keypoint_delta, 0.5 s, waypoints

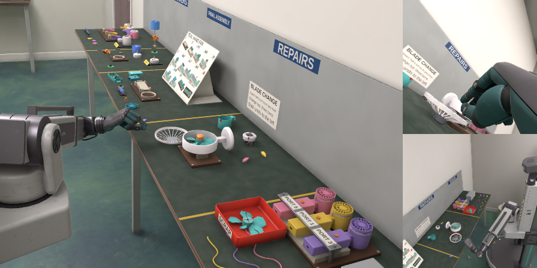R -167 654 1364, 90 43 -3, 43 -90 -1, 0, tips 16 44 121, 23 55 121, 6 51 123, -8 30 70, -17 31 63. Base. Camera 712, 3 44 90, 100 -7 0

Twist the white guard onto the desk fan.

R500504500500499500500499500t500503499i501499500m501498499r500500499l501500501 B500500500
